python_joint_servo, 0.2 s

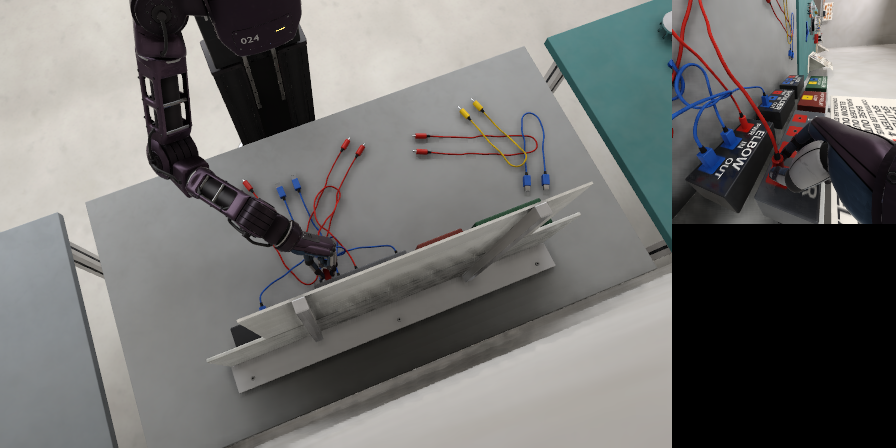R joints 24 22 -30 99 43 -53 -73, 559 -49 1005, 72 -4 -69, 5 100 0, 2, tips 13 29 104, 13 49 105, 5 38 53, -8 36 47, -18 35 43. Torso joints 823. Base. Camera 780 -96 2058, -29 9 -95, 37 93 -2
arm.servo_j([0.425, 0.379, -0.517, 1.722, 0.747, -0.930, -1.271])
arm.gripper.move(0.002)
arm.move_thumb(0.013, 0.029, 0.104)
arm.move_index(0.013, 0.049, 0.105)
arm.move_middle(0.005, 0.038, 0.053)
arm.move_ring(-0.008, 0.036, 0.047)
arm.move_little(-0.018, 0.035, 0.043)
torso.move(0.823)
base.move(0.000, 0.000, 0.000)

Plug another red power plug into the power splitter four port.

arm.servo_j([0.468, 0.405, -0.541, 1.678, 0.837, -0.932, -1.354])
arm.gripper.move(0.000)
arm.move_thumb(0.016, 0.057, 0.091)
arm.move_index(0.019, 0.022, 0.091)
arm.move_ring(-0.008, 0.035, 0.047)
arm.move_little(-0.018, 0.034, 0.044)
